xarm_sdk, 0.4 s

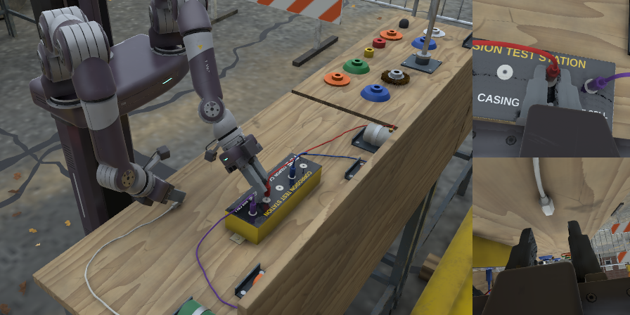R 390 -169 49, 1 71 -71, -100 2 0, 37. L 587 -55 98, 71 1 -71, 0 -100 -1, 13. Base. Camera 1085 -812 863, -49 63 -60, 79 61 0
right.set_servo_cartesian([389.9, -168.6, 49.4, -179.8, 45.0, -90.9])
right.set_gripper_position(339)
left.set_servo_cartesian([587.2, -55.3, 98.1, -179.3, -44.9, -0.3])
left.set_gripper_position(122)
base.move(0.0, 0.0, 0.0)

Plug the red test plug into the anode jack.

right.set_servo_cartesian([389.8, -168.4, 49.5, -179.8, 44.9, -90.9])
left.set_servo_cartesian([586.6, -55.2, 92.4, -179.3, -45.0, -0.3])
left.set_gripper_position(0)
base.move(0.2, 0.0, 0.0)
